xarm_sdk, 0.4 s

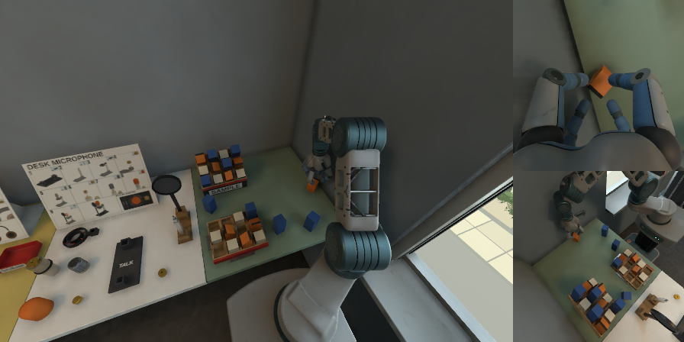R 541 -307 98, -2 -13 -99, 80 59 -10, 53, tips 0 -36 157, 36 0 157, 0 36 157, -36 0 157. Base. Camera 18 141 780, 67 -19 -72, -27 -96 0
arm.set_servo_cartesian([541.0, -307.4, 97.9, -174.5, 5.3, 127.1])
arm.set_gripper_position(281)
arm.move_thumb(0.0, -36.1, 157.1)
arm.move_index(35.8, 0.0, 157.2)
arm.move_middle(0.0, 35.9, 157.1)
arm.move_ring(-36.4, 0.0, 157.4)
base.move(0.0, 0.0, 0.0)

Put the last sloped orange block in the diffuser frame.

arm.set_servo_cartesian([541.8, -306.3, 82.4, -174.1, 5.8, 127.6])
arm.set_gripper_position(273)
arm.move_thumb(0.0, -33.6, 157.1)
arm.move_index(33.5, 0.0, 157.3)
arm.move_middle(0.0, 33.4, 157.1)
arm.move_ring(-33.4, 0.0, 157.4)
